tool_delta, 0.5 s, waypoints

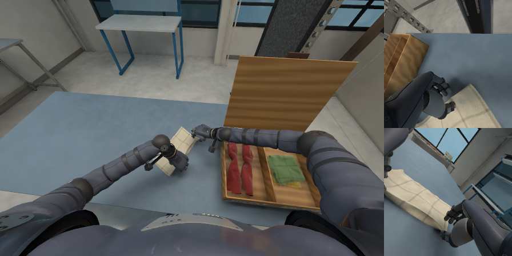R 30 677 409, -25 96 16, -79 -29 53, 24, tips 15 27 125, 21 66 126, 4 66 125, -12 65 122, -28 67 110. L -82 677 241, -16 95 28, -80 -29 53, 21, tips 15 -29 124, 21 -64 125, 4 -65 125, -12 -65 122, -28 -66 110. Base. Head 0 54. Camera 716, 0 81 58, 100 0 0

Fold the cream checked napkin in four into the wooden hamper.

R486538449525500499520t500488500i500512500m500512500r500514500l500513500 L507538447524500497524t500514500i500486500m500487500r500486500l500485500 B500500500 E500500
